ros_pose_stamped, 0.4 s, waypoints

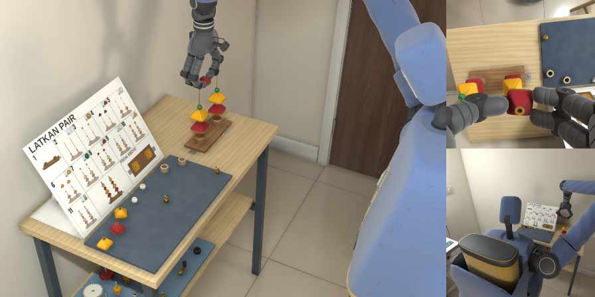R 759 -194 1022, 0 2 -100, 17 99 2, 26, tips 0 -26 159, 15 23 160, -15 22 160. Base. Camera -3 1176 1945, 36 -71 -60, -89 -46 1
pose: {position: {x: 0.7591, y: -0.1936, z: 1.0221}, orientation: {x: 0.085, y: 0.996, z: 0.008, w: 0.001}}
gripper: {position: 0.0261}
thumb: {thumb_x: 0.0000, thumb_y: -0.0261, thumb_z: 0.1587}
index: {index_x: 0.0152, index_y: 0.0226, index_z: 0.1602}
middle: {middle_x: -0.0152, middle_y: 0.0225, middle_z: 0.1602}
base: {forward: 0.0000, left: 0.0000, turn_left: 0.000}

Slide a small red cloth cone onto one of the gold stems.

pose: {position: {x: 0.8071, y: -0.3360, z: 1.0075}, orientation: {x: 0.002, y: 1.000, z: 0.003, w: 0.000}}
gripper: {position: 0.0115}
thumb: {thumb_x: 0.0000, thumb_y: -0.0231, thumb_z: 0.1575}
index: {index_x: 0.0152, index_y: 0.0199, index_z: 0.1591}
middle: {middle_x: -0.0152, middle_y: 0.0188, middle_z: 0.1589}
base: {forward: 0.0001, left: 0.0001, turn_left: 0.000}
